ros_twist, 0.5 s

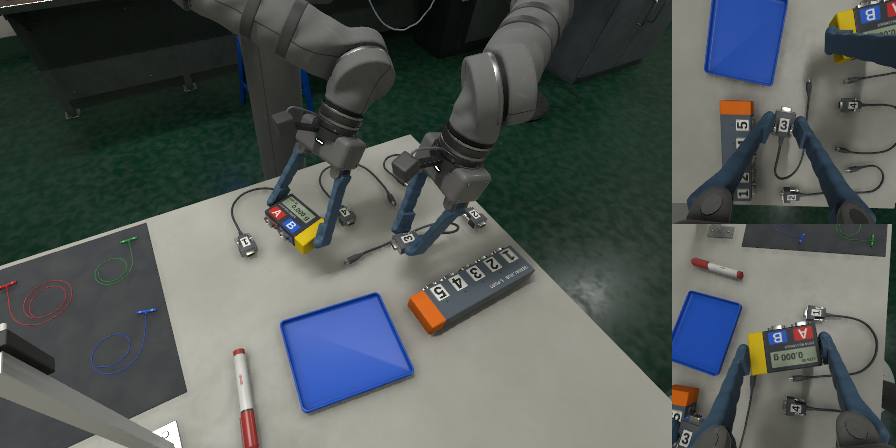R 581 69 89, 32 -38 -87, -77 -64 0, 102. L 634 243 97, 8 -24 -97, -95 -30 -1, 29. Camera 981 93 568, -63 6 -78, 7 100 2

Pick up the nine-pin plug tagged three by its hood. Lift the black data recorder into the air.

right_twist: {linear: {x: 0.000, y: 0.030, z: 0.022}, angular: {x: 0.00, y: 0.00, z: 0.70}}
right_gripper: {position: 0.092}
left_twist: {linear: {x: 0.021, y: -0.028, z: 0.019}, angular: {x: 0.00, y: 0.00, z: -0.67}}
left_gripper: {position: 0.000}
